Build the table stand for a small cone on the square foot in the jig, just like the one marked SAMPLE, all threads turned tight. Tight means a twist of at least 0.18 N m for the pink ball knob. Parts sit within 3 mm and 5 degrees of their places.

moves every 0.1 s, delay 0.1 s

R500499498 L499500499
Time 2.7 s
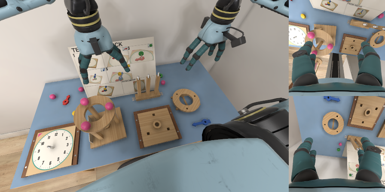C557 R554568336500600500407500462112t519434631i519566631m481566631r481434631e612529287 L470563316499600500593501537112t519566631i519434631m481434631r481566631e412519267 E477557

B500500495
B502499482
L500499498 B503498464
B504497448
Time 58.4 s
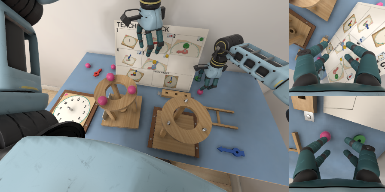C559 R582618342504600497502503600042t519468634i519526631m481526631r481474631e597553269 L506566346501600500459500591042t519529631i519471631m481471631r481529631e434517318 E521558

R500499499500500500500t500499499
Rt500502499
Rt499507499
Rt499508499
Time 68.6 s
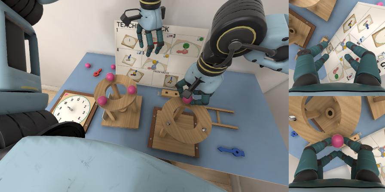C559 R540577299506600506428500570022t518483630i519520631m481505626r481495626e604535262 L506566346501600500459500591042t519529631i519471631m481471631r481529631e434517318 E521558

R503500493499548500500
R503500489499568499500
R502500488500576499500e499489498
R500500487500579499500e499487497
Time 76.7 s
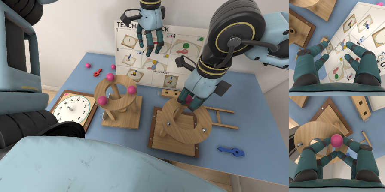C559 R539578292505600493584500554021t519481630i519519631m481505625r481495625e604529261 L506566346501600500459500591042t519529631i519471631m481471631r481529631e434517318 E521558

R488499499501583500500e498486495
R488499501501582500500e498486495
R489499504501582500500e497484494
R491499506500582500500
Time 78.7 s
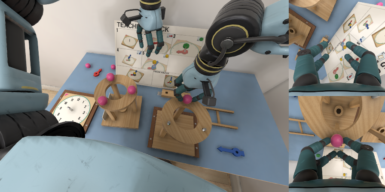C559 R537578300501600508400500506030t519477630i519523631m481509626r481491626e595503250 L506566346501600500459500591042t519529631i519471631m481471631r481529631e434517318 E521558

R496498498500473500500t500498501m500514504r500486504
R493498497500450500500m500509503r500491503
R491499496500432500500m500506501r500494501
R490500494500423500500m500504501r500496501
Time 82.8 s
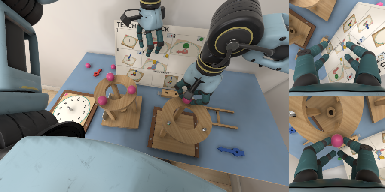C559 R540578299506600506424500565022t519482631i519520631m481506626r481494626e604534262 L506566346501600500459500591042t519529631i519471631m481471631r481529631e434517318 E521558

R504499490501568500500t500526487i500461477m500478486r500522486e500490497
R504499488501577500500e500488496
R502499487501581500500e499487496
R500500487501582500500e499488496
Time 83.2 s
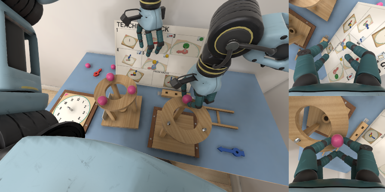C559 R541578296509600502481500598021t519482630i519520631m481505626r481495626e604532261 L506566346501600500459500591042t519529631i519471631m481471631r481529631e434517318 E521558

R497500488500582500500e500489496
R494499489500582501500e499489496
R492499491500583501500e499488496
R491499492500583500500e498488496
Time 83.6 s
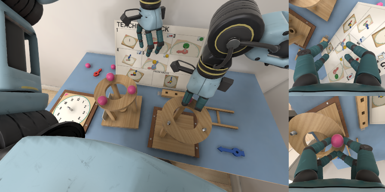C559 R539578292506600494571500570021t519482630i519520631m481505626r481495626e603527260 L506566346501600500459500591042t519529631i519471631m481471631r481529631e434517318 E521558

R489499494500583500500e498487496
R488499496501582500500e498487495
R488499499501582500500e497486495
R489500501501582500500e497485494
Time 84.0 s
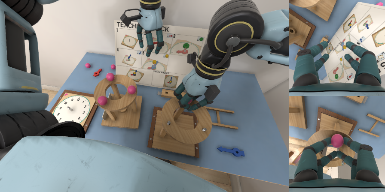C559 R536578291501600492600500502021t519482630i519520631m481505626r481495626e603524259 L506566346501600500459500591042t519529631i519471631m481471631r481529631e434517318 E521558

R490499504500582500500e496484494
R491499506500583500500e496483493
R493499508501583500500e495482492
R495499510501583500500e494481492
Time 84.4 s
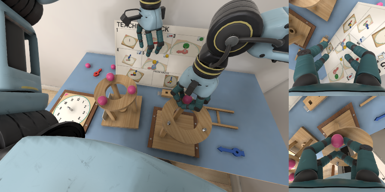C559 R533578293494600495557500418021t519482630i519520631m481505626r481495626e601518256 L506566346501600500459500591042t519529631i519471631m481471631r481529631e434517318 E521558

R497499510501582500500e493480491
R500499511501582500500e492478491
R502499510501582500500e490477490
R505499510501582500500e488476489
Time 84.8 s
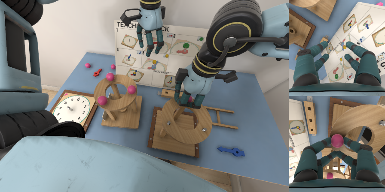C559 R532578297493600501485500401021t519482630i519520631m481505626r481495626e600513254 L506566346501600500459500591042t519529631i519471631m481471631r481529631e434517318 E521558

R507499508501583500500
R509499507501583500500
R510499505501583500500
R511499503501578500500t500520492i500469485m500483490r500517490
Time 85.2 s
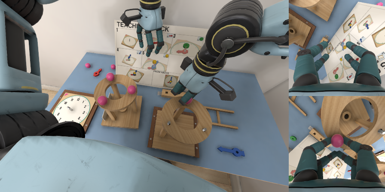C559 R535578300497600507409501458021t519482630i519520631m481505626r481495626e595504250 L506566346501600500459500591042t519529631i519471631m481471631r481529631e434517318 E521558

R508499501501558500500t500507498i500489496m500494497r500506497
Rt500499500i500501500m500501500r500499500
R502498499t500497500i500503500m500503500r500497500
R501498499500504500500t500495500i500504500m500505500r500495500
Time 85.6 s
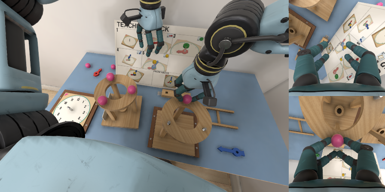C558 R537578300501600508400500505025t519481631i519522631m481507626r481493626e592500248 L506566346501600500459500591042t519529631i519471631m481471631r481529631e434517318 E521558

R500498499500500500500t500491500i500508500m500514503r500486503
R499498499500493500500t500493500i500506500m500516504r500484504
R496498498500473500500t500496500i500502500m500514504r500486504
R493498497500450500500m500509502r500491502e511514508
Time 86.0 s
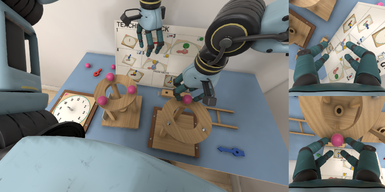C559 R537577300501600508400501504040t519473631i519528631m481519629r481481629e592500248 L506566346501600500459500591042t519529631i519471631m481471631r481529631e434517318 E521558

R491499496500432500500m500505501r500495501e515520511
R490500494499423500500m500503501r500497501e515523512
R491500492500420500500e515525513
R492500491499419500500e514525513
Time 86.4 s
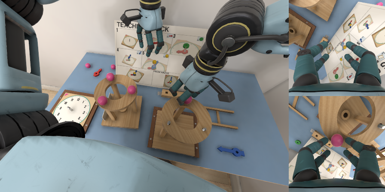C559 R534577299495600506427500432039t519472631i519527631m481526631r481474631e596506251 L506566346501600500459500591042t519529631i519471631m481471631r481529631e434517318 E521558

R494500489500418500500m500501500r500499500e513525512
R497500488500418500500e511524511
R499500487500418500500e510523510
R502500487499418500500e508522510
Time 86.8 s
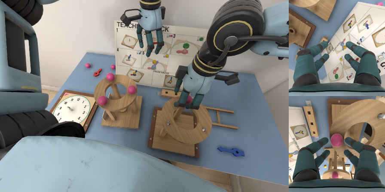C559 R532577296493600501494500400039t519472631i519527631m481527631r481473631e599512254 L506566346501600500459500591042t519529631i519471631m481471631r481529631e434517318 E521558

R504500488499418500500e507521509
R506500489499418500500e506520508
R509500491499418500500e504519508
R510500493499418500500e504518507
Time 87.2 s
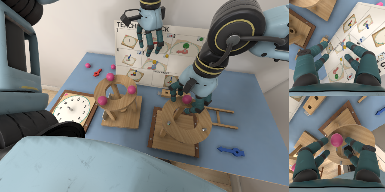C559 R533577293495600494572500431039t519472631i519527631m481527631r481473631e602518257 L506566346501600500459500591042t519529631i519471631m481471631r481529631e434517318 E521558

R511499495499418500500e503517507
R511499498499418500500e503515506
R511500500500418500500
R511500503499418500500
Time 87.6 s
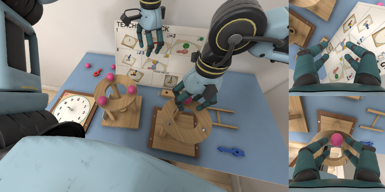C559 R537577291501600492599500510039t519472631i519527631m481527631r481473631e603523258 L506566346501600500459500591042t519529631i519471631m481471631r481529631e434517318 E521558

R510500505500418500500
R509500507499418500500
R507500509500418500500e501512504
R504500510500417499500e500510504
